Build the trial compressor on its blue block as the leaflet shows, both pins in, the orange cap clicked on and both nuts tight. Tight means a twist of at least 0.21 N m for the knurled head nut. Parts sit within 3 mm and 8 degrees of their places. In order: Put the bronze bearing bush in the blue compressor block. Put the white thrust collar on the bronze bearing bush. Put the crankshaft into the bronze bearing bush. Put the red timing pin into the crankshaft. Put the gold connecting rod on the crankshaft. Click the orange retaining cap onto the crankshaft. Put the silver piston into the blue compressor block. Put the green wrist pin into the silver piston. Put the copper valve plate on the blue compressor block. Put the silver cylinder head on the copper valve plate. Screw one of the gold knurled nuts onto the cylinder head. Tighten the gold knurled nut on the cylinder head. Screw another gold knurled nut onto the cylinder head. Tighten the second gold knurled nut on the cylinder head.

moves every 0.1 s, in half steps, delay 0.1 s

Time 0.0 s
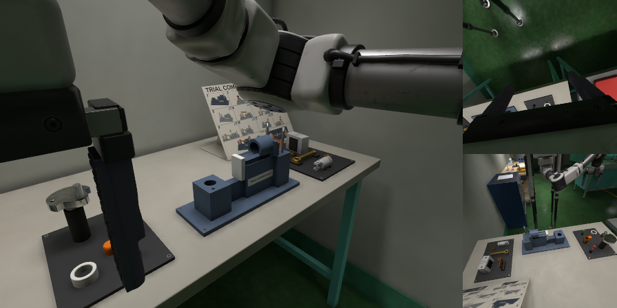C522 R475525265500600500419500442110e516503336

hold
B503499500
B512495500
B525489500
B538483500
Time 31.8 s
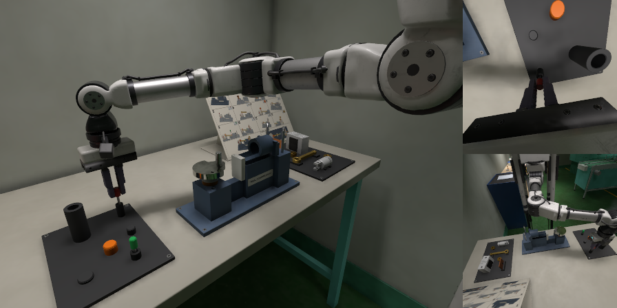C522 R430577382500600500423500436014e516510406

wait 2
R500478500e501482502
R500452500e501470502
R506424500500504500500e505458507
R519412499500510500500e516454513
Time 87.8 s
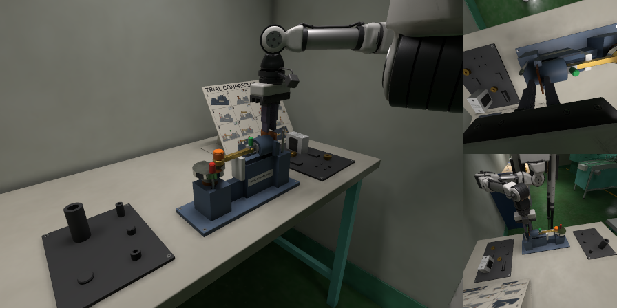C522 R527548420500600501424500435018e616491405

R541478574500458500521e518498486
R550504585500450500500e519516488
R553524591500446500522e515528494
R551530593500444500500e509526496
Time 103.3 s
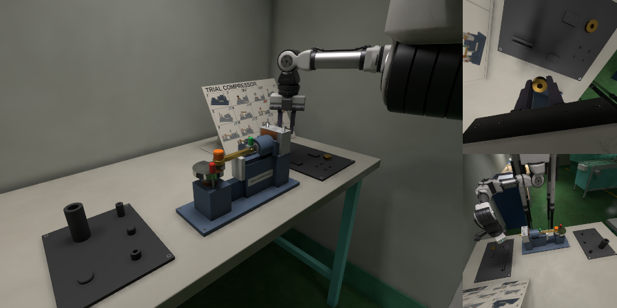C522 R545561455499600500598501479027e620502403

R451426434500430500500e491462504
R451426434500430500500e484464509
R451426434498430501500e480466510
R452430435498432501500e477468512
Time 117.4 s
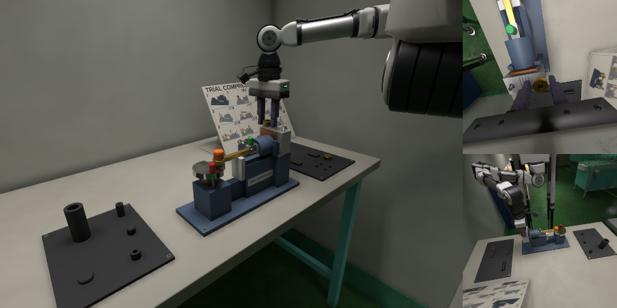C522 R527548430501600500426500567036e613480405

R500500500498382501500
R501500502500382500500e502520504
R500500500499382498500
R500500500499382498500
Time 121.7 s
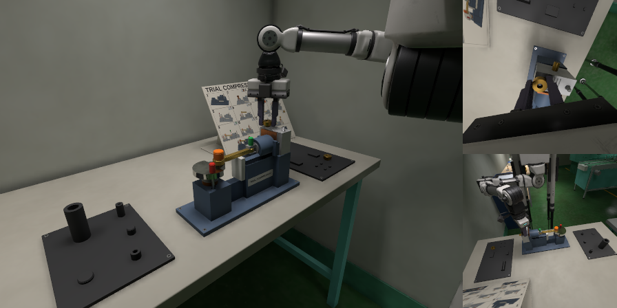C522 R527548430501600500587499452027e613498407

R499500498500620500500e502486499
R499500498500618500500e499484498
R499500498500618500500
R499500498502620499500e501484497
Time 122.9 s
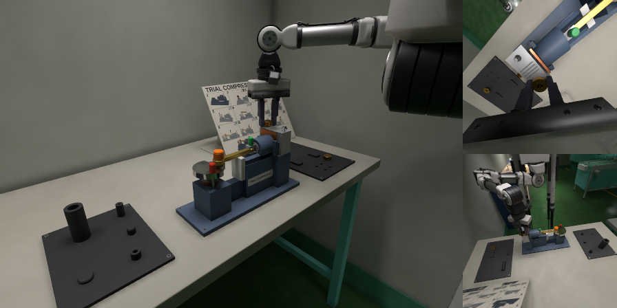C522 R527548430500600500401500488027e614487406

R499500498500618500500
R499500498500618500500
R499500498502618499500e496472495
R499500498502618499500
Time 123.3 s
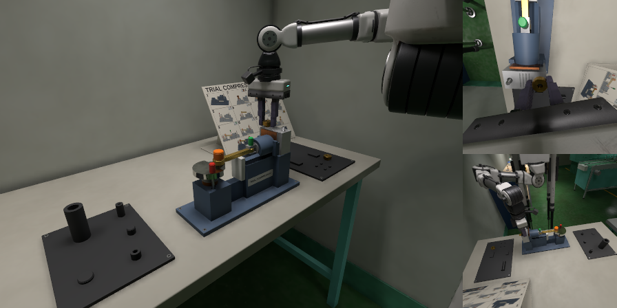C522 R527548430500600499424501566027e613483405

R499500498502618499500e493468494
R499500498500612500510
R499500498500572500509
R499500498500530500500
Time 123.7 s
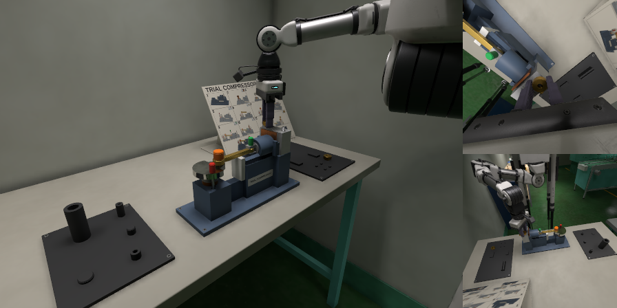C522 R527548430501600500494500600027e612477404

hold
hold
hold
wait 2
R500500500500456500500e503504501
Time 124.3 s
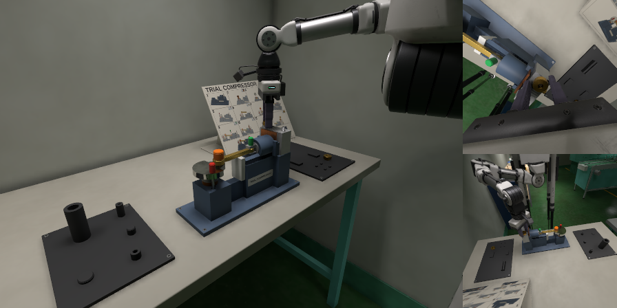C522 R527548430501600500499500600036e612476404

R500500500500412500500
R500500500500390500500e506524504
R500500500498388501500
R500500500498388501500e504526505
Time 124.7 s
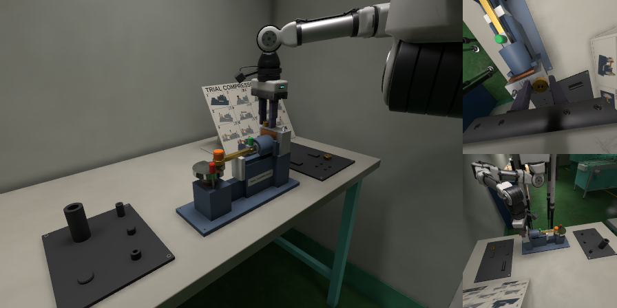C522 R527548430501600500444500583036e613479404

R500500500500388500500
R500500500500388500500e502518504
R500502500500388500500
R500500500500390500500
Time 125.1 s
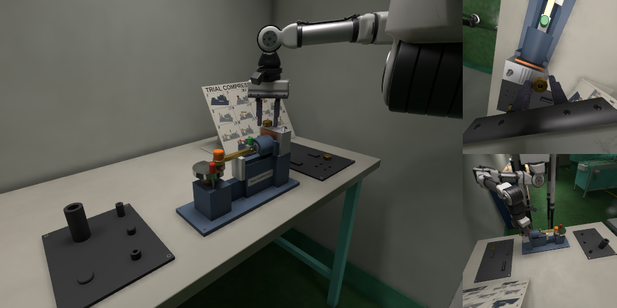C522 R527548430500600500402500518036e613484405

R500500500500390500500e502520504
R500500500499388498500
R500500500499388498500e497512503
R500502500500388500500
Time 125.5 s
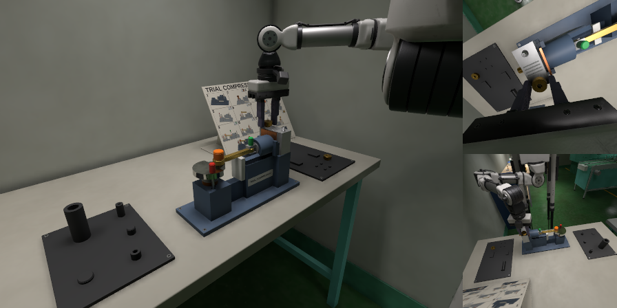C522 R527548430500600500418500443036e614489406

R501500502500388500500e501516502
R500500500498388501500
R500500500499388498500e497510503
R500500500500388500500
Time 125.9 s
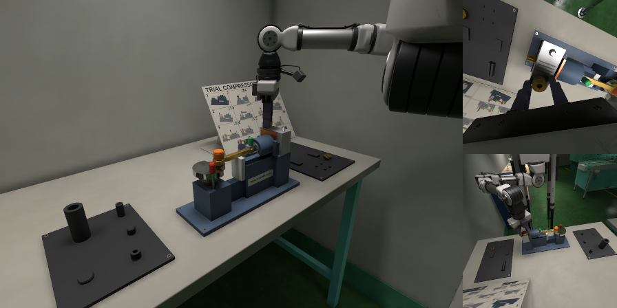C522 R527548430500600499482499402036e614493407

R500500500500388500500
R500500500500390500500e501516502
R500500500500390500500
R500500500500388500500e496504502
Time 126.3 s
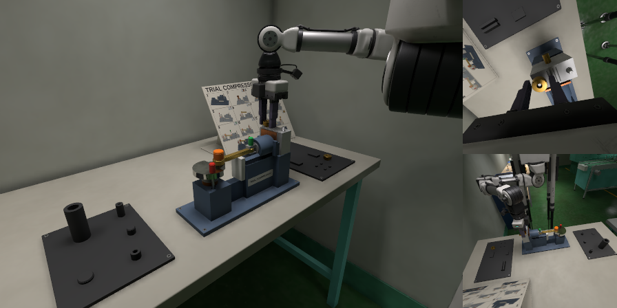C522 R527548430500600500557500418036e614496407

R500502500499388498500
R500500500499388498500
R500500500500388500500e496510502
R500500500498388501500
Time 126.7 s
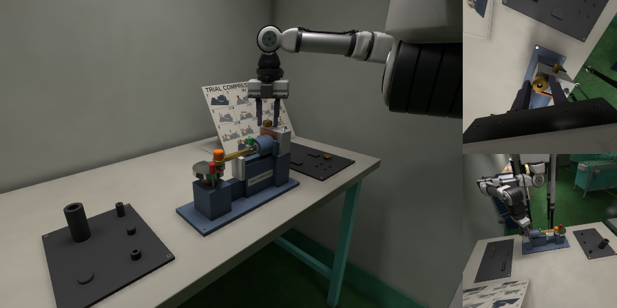C522 R527548430501600500599499483036e613498407

R500500500500388500500e498506501
R500498500500388500500
R502500499500396500500
R500500500498434501500e500506500
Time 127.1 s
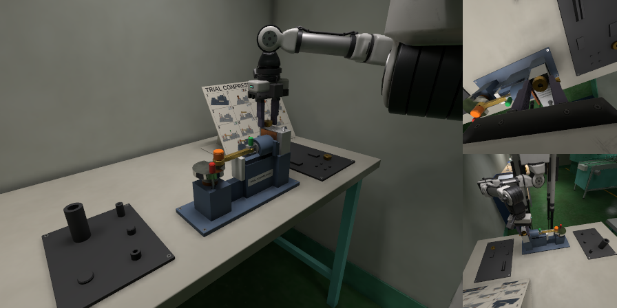C522 R527548430501600500582499558036e613500408

R500500500500474500500
R500500500500496500500
R500500500500500500476
hold
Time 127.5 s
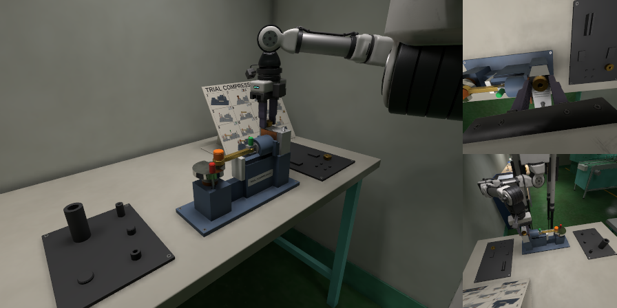C522 R527548430500600500568500573036e613501408

hold
hold
hold
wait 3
R499500498500544500500
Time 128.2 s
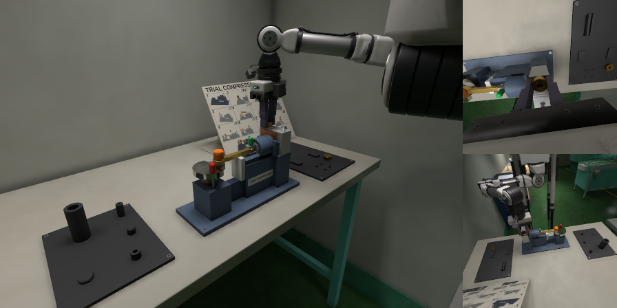C522 R527548430501600500569500573027e613501408

R499500498500588500500
R499500498500610500500e504492498
R500500500500612500500
R500500500502612499500e504486498
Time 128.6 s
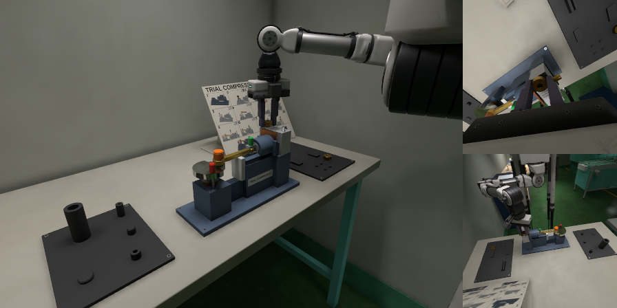C522 R527548430500600499597500523027e613500408

R500500500502612499500e501486497
R500500500502612499500
R499500498500612500500e499486498
R499500498500612500500
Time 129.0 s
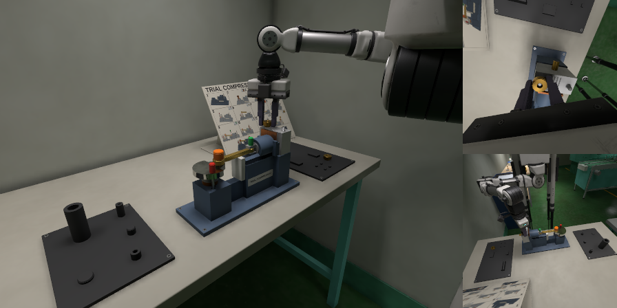C522 R527548430501600500585500447027e613498407

R500500500500612500500
R500500500500612500500e504488498
R499500498502610499500
R499500498502612499500e499478498
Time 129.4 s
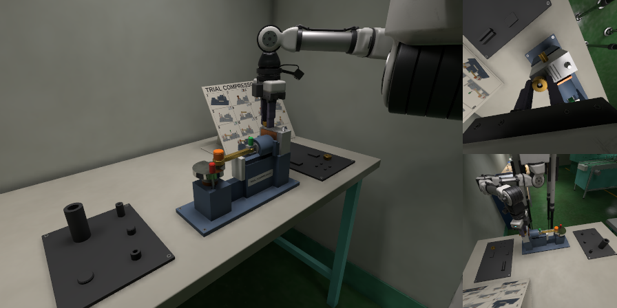C522 R527548430500600500523500403028e614495407

R501500497500612500500
R502500499498614501500e505486496
R501500497500614500500
R499500498502614499500e501480497
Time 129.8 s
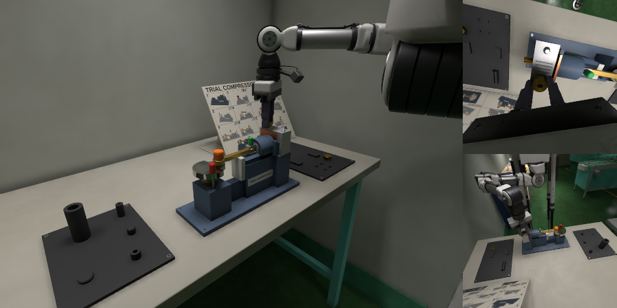C522 R527548430500600499447500415028e614492407

R499500498502612499500
R499500498501612502500e502480495
R499500498501612502500
R500500500500614500500e496472495
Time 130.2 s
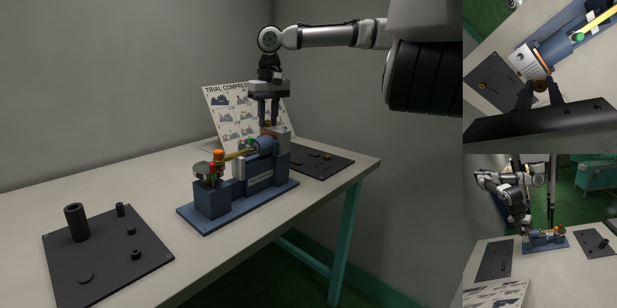C522 R527549430500600500403500477028e614488406

R498498501500614500500
R498498501502614499500
R500498500502612499500e497478497
R500500500500612500500
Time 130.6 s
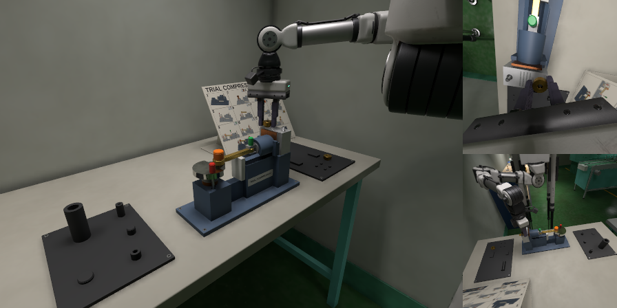C522 R527548430500600500415500553028e613484405

R500500500500614500500e496472495
R500500500500614500500
R502500499500606500500e495470493
R502500499500570500500
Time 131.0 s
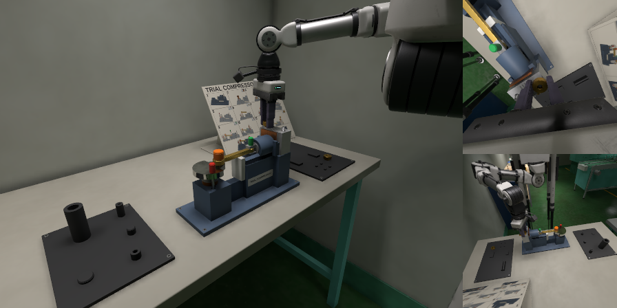C522 R527548430500600500477500597028e612479404

hold
hold
hold
R501500497500500500513
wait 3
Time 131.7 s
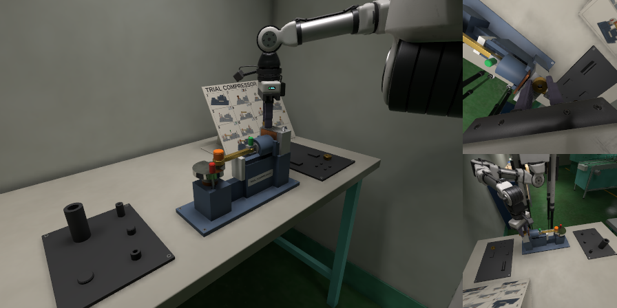C522 R527549430500600500498500600027e612476404

hold
hold
R500488500
R500466500
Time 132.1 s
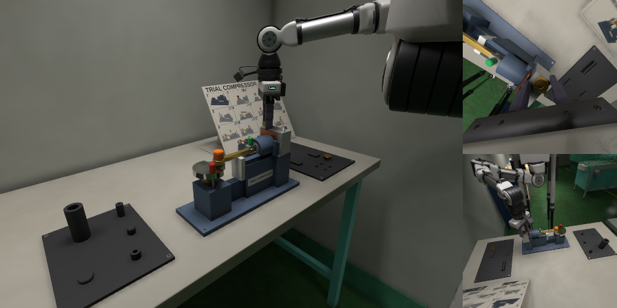C522 R527549430500600500498500600040e612476404

R512454508500488500500
R532456519500466500500
R553478530499444498500
R566512535499430498500e545528477
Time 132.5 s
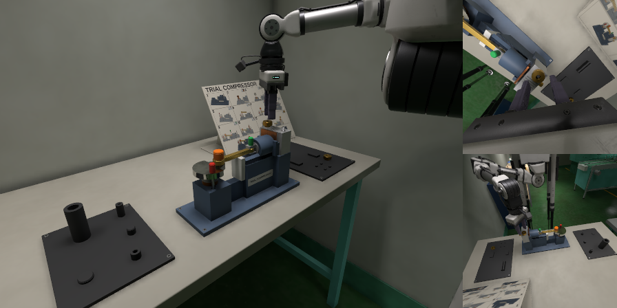C522 R530541432500600500488500599040e614475402

R572538539498426501503e544544480
R573546541498424501500e544550480
R573544541500422500500e539546480
R573546541500422500500e535542479
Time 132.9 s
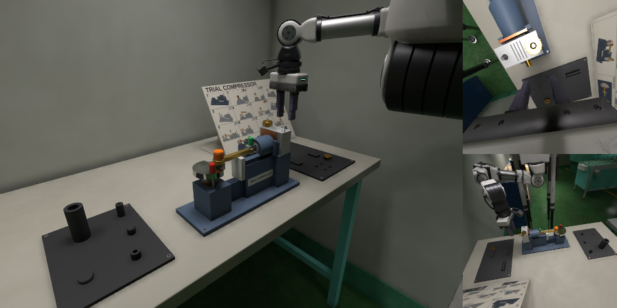C522 R544546439500600499441500581040e623483397

R573546541500422500500e532538478
R573546541500422500500e527534480
R573546541502422499500
R573544541502422499500
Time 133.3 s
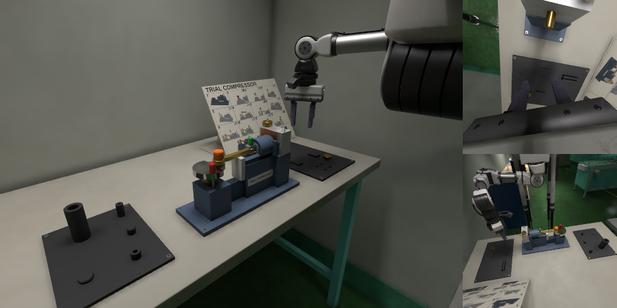C522 R559555448500600499408500538043e630491393

R573544541500422500503
R573544541500422500500e515526485
R573546541500422500500e514524486
R575546540500422500500e508524492
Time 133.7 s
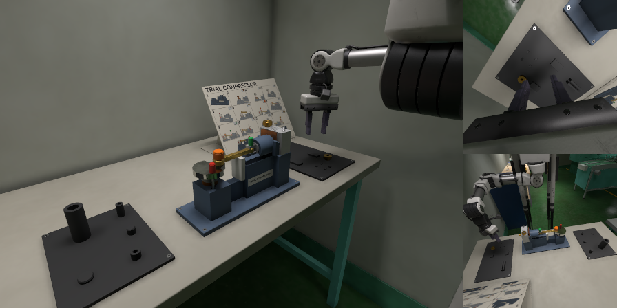C522 R574564456500600499401499484043e634498390

R565552536500432500500
R548562528502448499500
R528562516502466499500
R512548508
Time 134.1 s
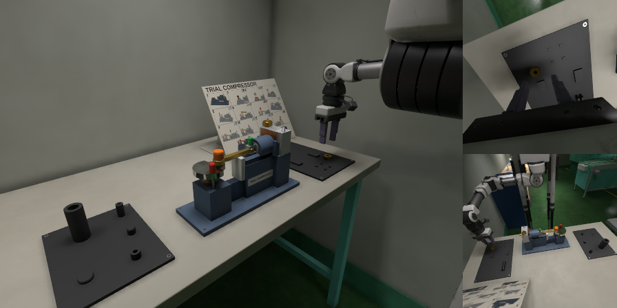C522 R587575463500600499419499441046e635504388

R503530501
R500514500
R500504500
hold
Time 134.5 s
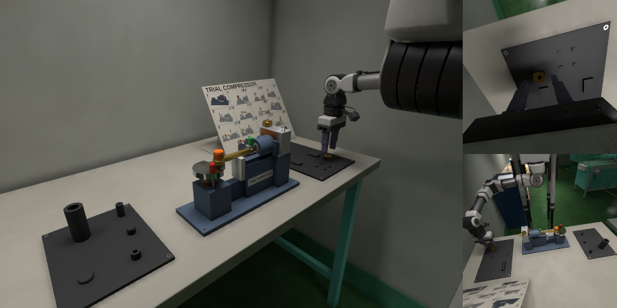C522 R589583464500600500423500436046e635509388

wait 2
R500520500
R500538500e498514501
R500544500500498500500e495516504
R501534502
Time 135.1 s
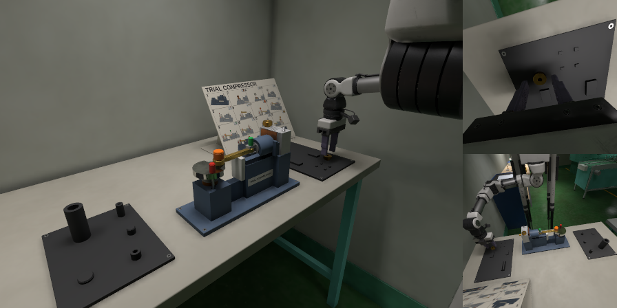C522 R589586464500600500423500436046e635510389

R500520500
hold
hold
R500500500500500500469
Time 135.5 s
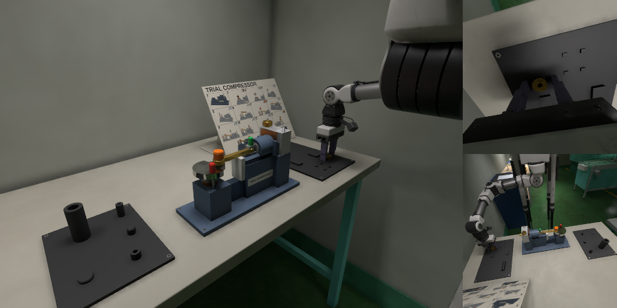C522 R588591464500600500424500435046e634512389

hold
hold
hold
hold
hold
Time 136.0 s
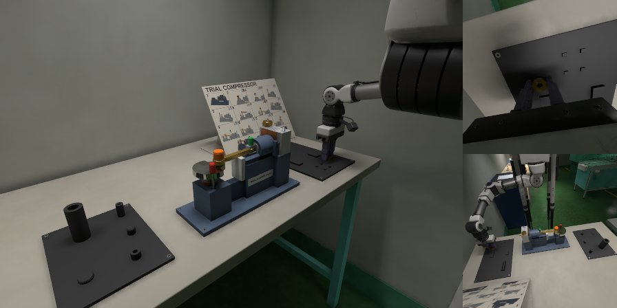C522 R588591464500600500424500435027e634512389

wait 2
R500474500500498500500
R494448496500492500500
R480426482500470500500
R463424468500444500500e510456492
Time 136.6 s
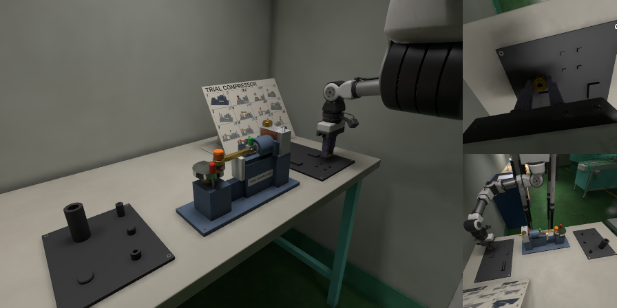C522 R588586464500600500425500434027e635510389

R453432459500426500500e508456494
R449444456500418500500
R448452452498416501500e501470497
R449452454498416501500e498472501
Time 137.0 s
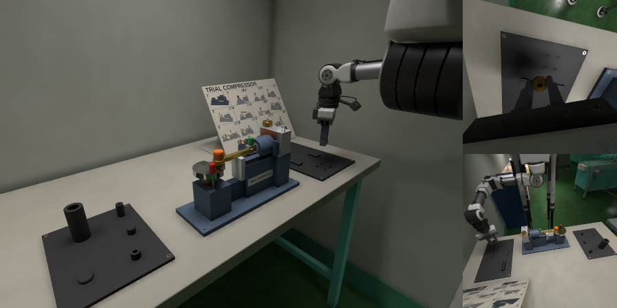C522 R579573456500600500463500407027e636502387

R448452452500416500500e496472502
R448452452500416500500e498476501
R448454452500416500500e493478505
R447452455498416501500e492480508
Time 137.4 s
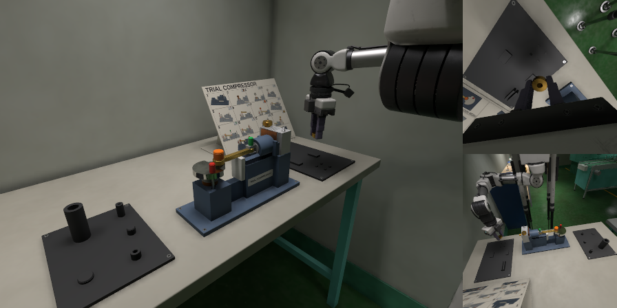C522 R569563447500600500522500403027e636496387

R447452455498416501500e487480512
R447450455500416500500
R448452452500416500500
R448454452500418500500e485486515
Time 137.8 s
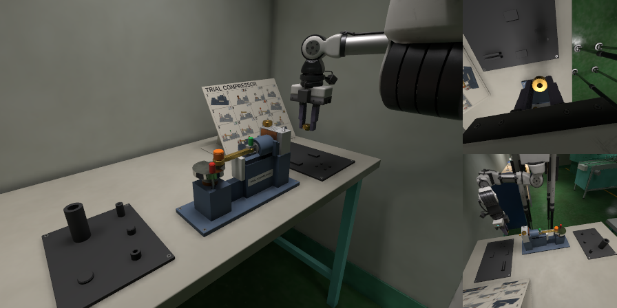C522 R558553437500600500573500432027e634492389

R449452454499418498500e480480519
R447452455499416498500e477482523
R447452455498416501500e473486524
R449456454498418501500
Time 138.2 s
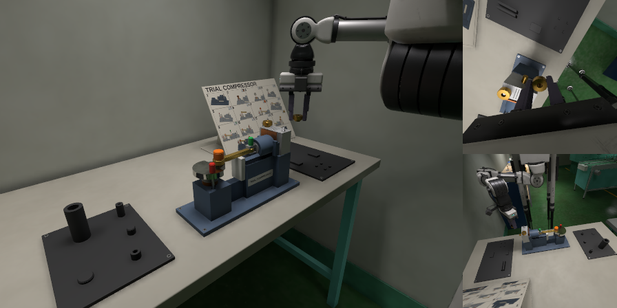C522 R547543428501600500599499485027e630489393

R455476458500426500500
R460502467500438500500
R476520479498462501500
R491526493e496510506
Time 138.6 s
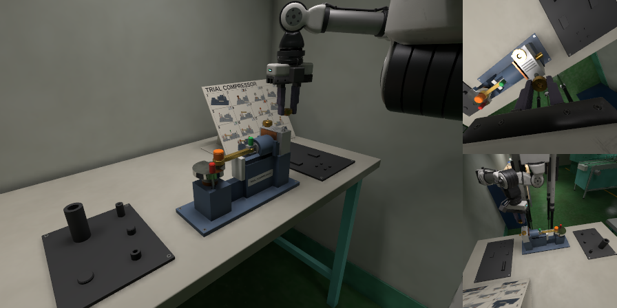C522 R538538419500600500593500536027e625489398

R500520500
R500512500
R500506500
hold
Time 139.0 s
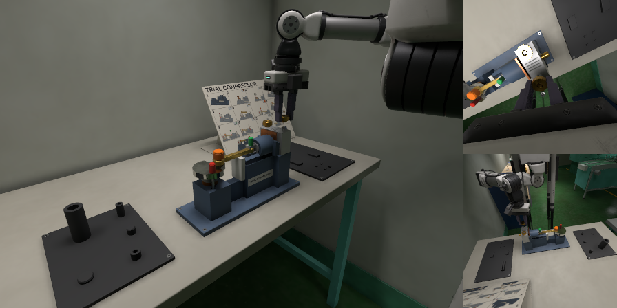C522 R536542418500600499591500542027e624491399

hold
hold
R500500500
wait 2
R502508499
R502516499
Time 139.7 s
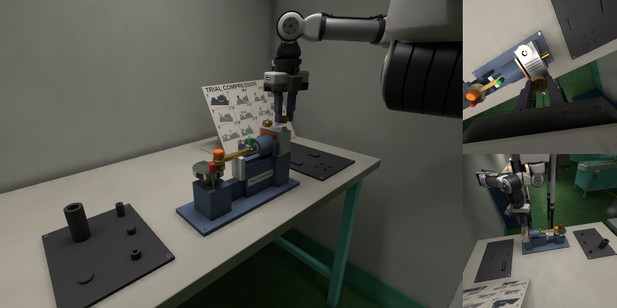C522 R536542419500600500591500542027e624491399

R502520499
R500516500
R500514500
R500514500
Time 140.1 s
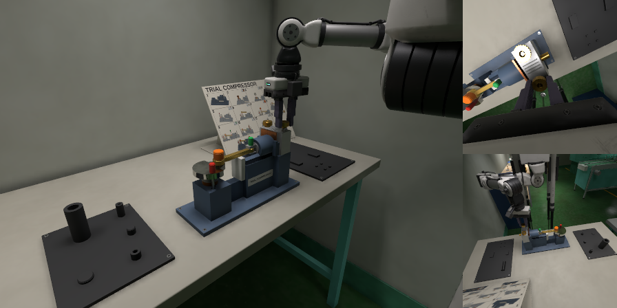C522 R537546418500600500591500542027e625493399

R500510500
hold
hold
R499502498500542500500e497488499
R499502498500586500500
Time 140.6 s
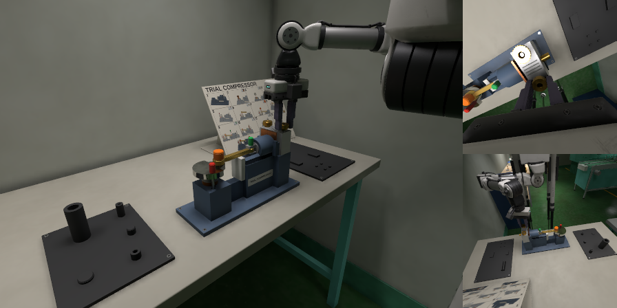C522 R537547418500600500591500542027e625494399

R500502500500610500500e498476496
R500502500500612500500
R502502499500612500500
R502502499500612500500e498480496
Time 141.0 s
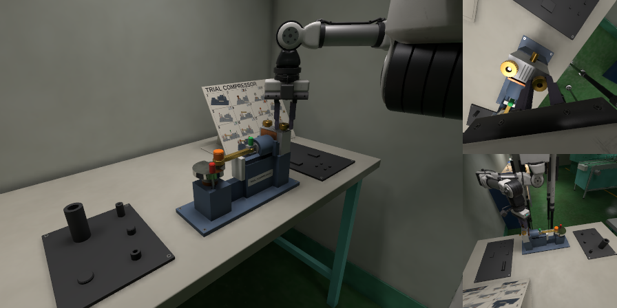C522 R537547418500600500597500476027e625490398

R502502499500612500500e498472494
R501502497500612500500
R501502497500612500500e498472494
R501502497500612500500
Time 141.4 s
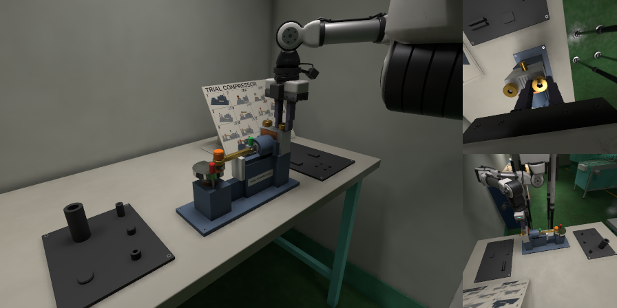C522 R536547419500600500552500415027e624486397

R501502497500610500500e495468493
R501502497500610500500
R501502497500612500500e495470493
R503502497500612500500
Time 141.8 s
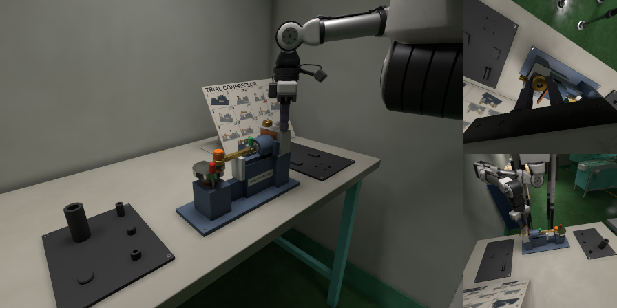C522 R536547419500600500477500403027e624480396

R503502497500612500500e494468492
R500502496498612501500e497488497
R500502496498612501500e501506502
R500502496498610501500
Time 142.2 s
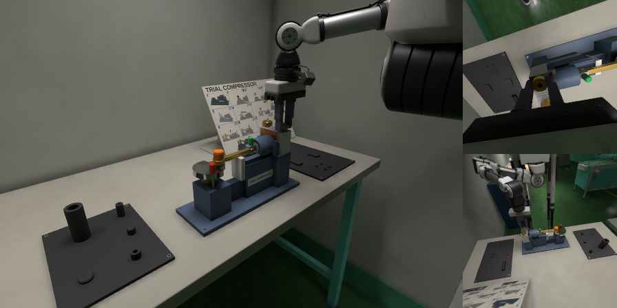C522 R537547419500600501415500448027e623475395

R500502496498610501500e500502500
R500502496498612501500e501508502
R500502496498612501500
R500502496500612500500
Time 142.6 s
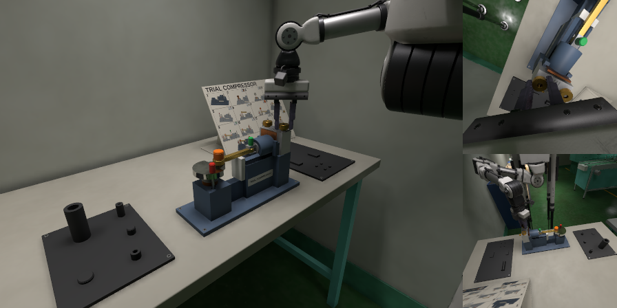C522 R537547419500600500403500523027e623476395

R500502496500612500500e501506502
R498502496500610500500
R498502496499610503500
R498504496501604502510e494474492
